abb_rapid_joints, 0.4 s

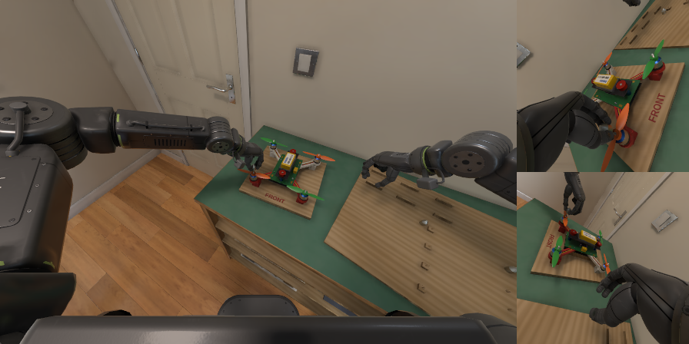R joints 120 92 -120 124 87 -52 3, 432 -327 172, 0 0 -100, 87 50 0, 25, tips 12 20 105, 19 58 105, 6 58 105, -8 34 55, -18 33 49. L joints 100 31 -113 102 76 -36 29, 525 16 119, 0 0 -100, -63 78 0, 9, tips 12 -29 105, 20 -49 105, 5 -52 105, -8 -36 47, -18 -35 42. Torso joints 757. Base. Head 0 50. Camera 131 -1 563, 64 0 -77, 0 -100 0
T_ROB_R: MoveAbsJ [119.5,92.2,-120.4,124.4,86.6,-52.5,3.3], vmax, fine, tool0;
T_ROB_R: g_MoveTo 25.1;
T_ROB_R: Set_thumb [12.4,20.3,104.5];
T_ROB_R: Set_index [19.5,57.8,105.1];
T_ROB_R: Set_middle [5.7,58.0,105.0];
T_ROB_R: Set_ring [-8.4,34.2,55.3];
T_ROB_R: Set_little [-18.2,33.1,49.4];
T_ROB_L: MoveAbsJ [99.7,31.1,-113.4,102.3,76.5,-36.1,28.8], vmax, fine, tool0;
T_ROB_L: g_MoveTo 9.1;
T_ROB_L: Set_thumb [12.2,-28.8,104.8];
T_ROB_L: Set_index [19.8,-49.3,104.9];
T_ROB_L: Set_middle [5.4,-51.7,104.7];
T_ROB_L: Set_ring [-8.3,-36.3,47.1];
T_ROB_L: Set_little [-18.2,-35.3,42.3];
Set_torso [757.2];
Set_base [0.0,0.0,0.0];
Set_head [0.1,49.9];

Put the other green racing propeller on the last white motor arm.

T_ROB_R: MoveAbsJ [119.5,92.3,-120.4,124.5,86.6,-52.6,3.3], vmax, fine, tool0;
T_ROB_R: g_MoveTo 25.0;
T_ROB_R: Set_thumb [12.6,20.0,104.5];
T_ROB_R: Set_middle [5.6,57.3,105.0];
T_ROB_R: Set_ring [-8.4,34.2,54.8];
T_ROB_R: Set_little [-18.4,33.2,48.8];
T_ROB_L: MoveAbsJ [99.4,31.0,-113.5,102.2,76.0,-35.9,29.0], vmax, fine, tool0;
T_ROB_L: g_MoveTo 0.0;
T_ROB_L: Set_thumb [13.0,-39.6,101.6];
T_ROB_L: Set_index [19.7,-46.2,103.9];
T_ROB_L: Set_middle [4.9,-45.9,102.7];
T_ROB_L: Set_ring [-8.3,-36.4,47.1];
T_ROB_L: Set_little [-17.9,-35.3,42.2];
Set_base [0.0,-0.1,0.0];
